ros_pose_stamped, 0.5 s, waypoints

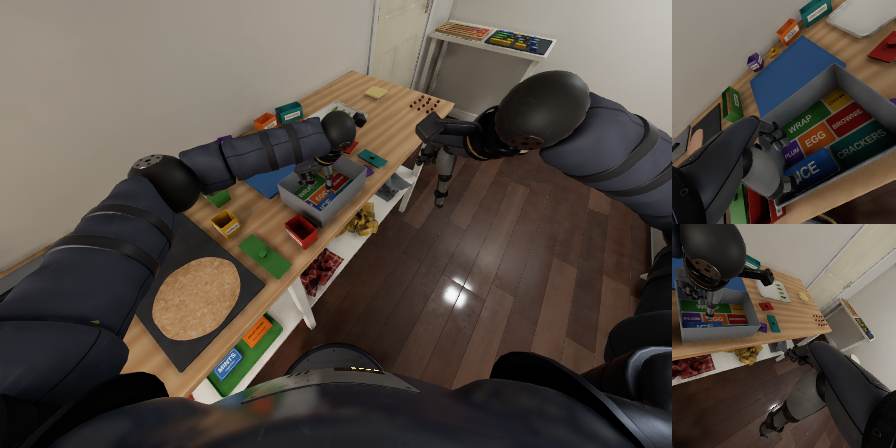R 446 -210 250, 0 0 -100, 100 0 0, 96, tips 15 -12 123, 21 106 124, 4 106 125, -13 107 122, -28 104 102. L 581 22 107, -9 -11 -99, -64 -76 14, 43, tips 15 -18 124, 23 -76 125, 6 -76 126, -10 -41 66, -22 -39 59. Base. Camera 122 -4 570, 57 -3 -82, -5 -100 0
right_pose: {position: {x: 0.4461, y: -0.2100, z: 0.2500}, orientation: {x: -0.707, y: -0.707, z: 0.000, w: 0.000}}
right_gripper: {position: 0.0960}
right_thumb: {thumb_x: 0.0149, thumb_y: -0.0120, thumb_z: 0.1231}
right_index: {index_x: 0.0211, index_y: 0.1056, index_z: 0.1242}
right_middle: {middle_x: 0.0039, middle_y: 0.1063, middle_z: 0.1253}
right_ring: {ring_x: -0.0125, ring_y: 0.1067, ring_z: 0.1216}
right_little: {little_x: -0.0282, little_y: 0.1043, little_z: 0.1022}
left_pose: {position: {x: 0.5814, y: 0.0215, z: 0.1072}, orientation: {x: 0.937, y: -0.343, z: -0.022, w: 0.069}}
left_gripper: {position: 0.0432}
left_thumb: {thumb_x: 0.0152, thumb_y: -0.0177, thumb_z: 0.1239}
left_index: {index_x: 0.0235, index_y: -0.0759, index_z: 0.1252}
left_middle: {middle_x: 0.0064, middle_y: -0.0760, middle_z: 0.1258}
left_ring: {ring_x: -0.0099, ring_y: -0.0405, ring_z: 0.0660}
left_little: {little_x: -0.0215, little_y: -0.0393, little_z: 0.0594}
base: {forward: 0.0000, left: 0.0000, turn_left: 0.000}

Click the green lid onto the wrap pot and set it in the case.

right_pose: {position: {x: 0.4459, y: -0.2097, z: 0.2499}, orientation: {x: -0.707, y: -0.707, z: 0.000, w: 0.000}}
left_pose: {position: {x: 0.5817, y: 0.0226, z: 0.1217}, orientation: {x: 0.939, y: -0.344, z: -0.002, w: 0.004}}
left_gripper: {position: 0.0440}
left_thumb: {thumb_x: 0.0148, thumb_y: -0.0172, thumb_z: 0.1243}
left_index: {index_x: 0.0235, index_y: -0.0769, index_z: 0.1251}
left_middle: {middle_x: 0.0071, middle_y: -0.0764, middle_z: 0.1258}
left_ring: {ring_x: -0.0098, ring_y: -0.0401, ring_z: 0.0657}
left_little: {little_x: -0.0213, little_y: -0.0393, little_z: 0.0595}
base: {forward: 0.0000, left: 0.0000, turn_left: -0.001}
